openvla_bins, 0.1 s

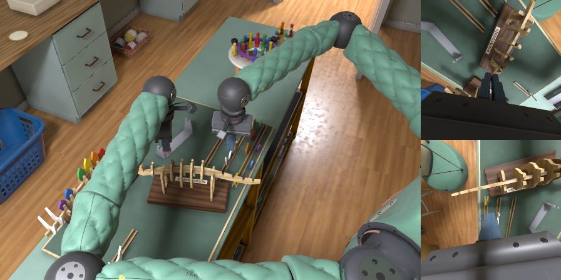R 63 19 1142, 1 68 74, -99 -10 10, 0. L -133 18 1130, 0 68 73, 6 73 -68, 5. Camera 1069, 0 -68 -73

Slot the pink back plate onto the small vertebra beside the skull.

118 137 124 128 128 128 0 118 129 125 128 134 135 1
